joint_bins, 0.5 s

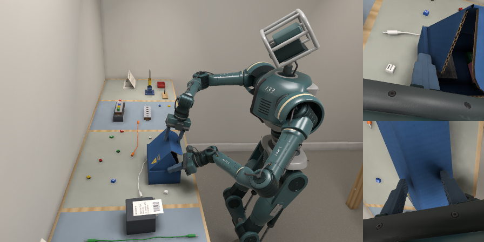R joints 82 15 -87 86 68 -86 -21, 525 -18 178, 26 0 -97, -97 -2 -26, 56. L joints 45 37 -80 106 -10 -59 -96, 540 103 88, 87 -14 -48, -14 -99 2, 0. Torso joints 445. Base. Camera 676 1174 906, -14 -88 -46, -99 13 6

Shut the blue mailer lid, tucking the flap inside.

123 125 117 117 114 146 129 89 128 128 128 127 128 129 128 0 128 128 128 128
